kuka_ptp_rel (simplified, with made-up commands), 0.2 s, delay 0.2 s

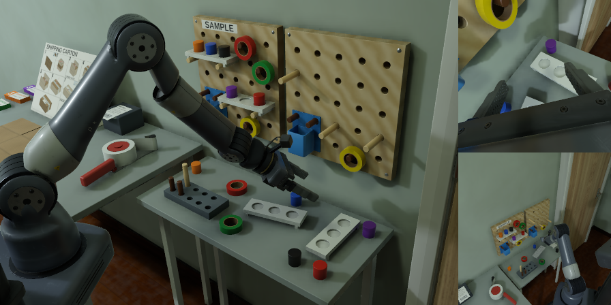R joints 56 53 88 52 -17 141, 370 -547 142, 22 -75 -62, -96 -28 -1, 94. Torso joints 501. Camera -618 -588 793, 85 20 -48, 19 -98 -8

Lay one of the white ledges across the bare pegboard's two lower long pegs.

PTP_REL {A1 -1.05, A2 3.97, A3 -5.09, A4 13.22, A5 -5.37, A6 -6.47}
